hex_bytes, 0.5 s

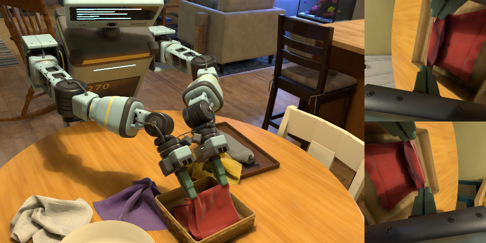R 54 619 760, 46 68 -57, 38 -73 -57, 2. L 144 621 824, 36 69 -63, -39 72 57, 2. Base. Camera 717, 2 47 88, 100 -5 0

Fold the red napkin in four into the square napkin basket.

8045FF84DA6B7FA816F947FBA0A8505A98047DAFA9800800800
